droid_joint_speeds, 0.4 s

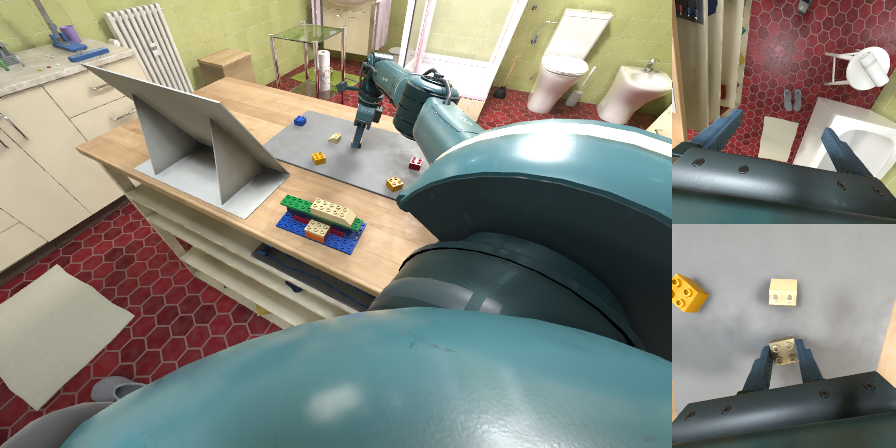R joints 75 52 -67 16 -92 80 -70, 513 -635 28, 18 10 -98, 52 -85 0, 32. L joints 113 16 -98 31 -77 108 -150, 611 239 317, 0 0 -100, -25 97 0, 110. Torso joints 398. Base. Head -48 49. Camera 81 -58 462, 44 -48 -76, -74 -67 0

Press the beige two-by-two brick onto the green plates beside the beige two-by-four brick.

[0.04, 0.02, -0.01, 0.03, -0.02, 0.04, 0.02, 1.00, 0.00, 0.00, 0.00, 0.01, 0.00, 0.00, 0.00, 0.00, 0.000, 0.000, 0.000, 0.000, 0.00, 0.00]
